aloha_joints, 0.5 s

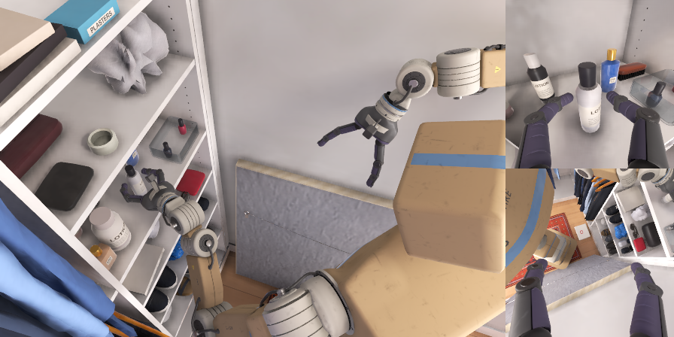R joints 152 19 -108 109 -34 48 -172, 280 -11 1393, 2 43 -90, 92 36 19, 126, tips 0 -74 146, 0 74 147. L joints 19 27 -6 110 20 -58 104, 573 465 1235, 90 37 -24, 38 -92 0, 51, tips 0 34 146, 0 -33 146. Torso joints 680. Camera -61 409 2033, 53 -26 -81, -44 -90 0
[0.332, 0.466, -0.108, 1.923, 0.354, -1.017, 1.821, 0.40, 0.000, 0.034, 0.146, 0.000, -0.033, 0.146, 2.655, 0.327, -1.880, 1.902, -0.588, 0.838, -3.004, 1.00, 0.000, -0.074, 0.146, 0.000, 0.074, 0.147, 0.680]

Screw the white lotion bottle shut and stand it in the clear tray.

[0.332, 0.465, -0.100, 1.918, 0.341, -1.014, 1.827, 0.26, 0.000, 0.024, 0.146, 0.000, -0.024, 0.146, 2.682, 0.247, -1.893, 1.878, -0.632, 0.825, -2.970, 0.75, 0.000, -0.057, 0.146, 0.000, 0.052, 0.147, 0.680]
